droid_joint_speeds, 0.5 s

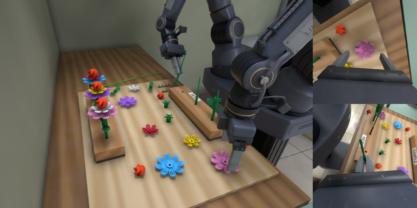R joints -8 21 -38 131 43 55 5, 302 -171 119, 0 71 -71, 92 27 27, 7. L joints -4 25 -10 124 -29 33 -11, 362 241 65, 0 0 -100, 50 86 0, 94. Torso joints 509. Base. Camera 681 511 432, -32 -79 -53, -93 37 2

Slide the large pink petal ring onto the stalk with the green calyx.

[-0.13, -0.02, -0.08, 0.03, 0.03, 0.00, 0.65, 1.00, 0.00, 0.00, 0.00, 0.00, 0.00, 0.00, 0.00, 0.14, 0.000, 0.000, 0.000, 0.000]
